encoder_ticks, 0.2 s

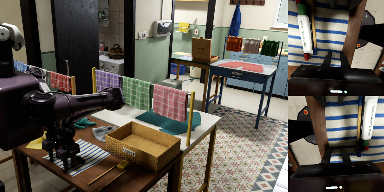R joints 88 18 -124 122 -61 -19 99, 272 -65 13, 0 0 -100, 100 0 0, 31. L joints 84 21 -120 122 -65 -21 97, 274 69 13, 0 0 -100, -100 -1 0, 27. Torso joints 752. Base. Camera -409 -1050 839, 75 56 -34, 61 -79 3
3052,2251,638,3433,1359,1835,3177,31,3005,2291,685,3431,1312,1809,3154,27,752,0,0,2048

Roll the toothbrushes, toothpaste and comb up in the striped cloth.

3051,2252,637,3426,1362,1837,3170,25,3005,2293,685,3425,1314,1812,3147,24,752,0,0,2048
